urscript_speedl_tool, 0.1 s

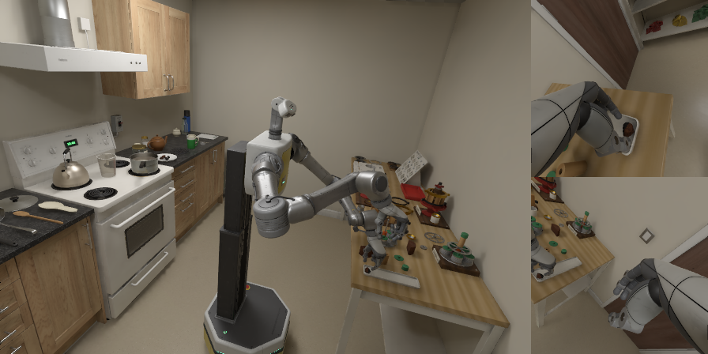R 482 529 852, 0 100 0, 100 0 2, 33, tips 15 26 134, 25 75 135, 7 75 135, -11 43 71. L 596 877 1140, -9 99 15, -50 -17 85, 22, tips 14 -24 134, 16 -78 135, 6 -47 80, -11 -43 72. Base. Camera 1772, 3 37 93, 100 -9 0

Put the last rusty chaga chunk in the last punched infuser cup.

speedl(in_tool([0.000, 0.000, 0.000, 0.00, 0.00, 0.00]), a=5) # right
rq_move(175) # right
set_thumb([0.000, 0.000, 0.000]) # right
set_index([0.000, 0.000, 0.000]) # right
set_middle([0.000, 0.000, 0.000]) # right
set_ring([0.000, 0.000, 0.000]) # right
speedl(in_tool([0.000, 0.000, 0.000, 0.00, 0.00, 0.00]), a=5) # left
rq_move(200) # left
set_thumb([0.000, 0.000, 0.000]) # left
set_index([0.000, 0.000, 0.000]) # left
set_middle([0.000, 0.000, 0.000]) # left
set_ring([0.000, 0.000, 0.000]) # left
set_base([0.000, 0.000, 0.00])
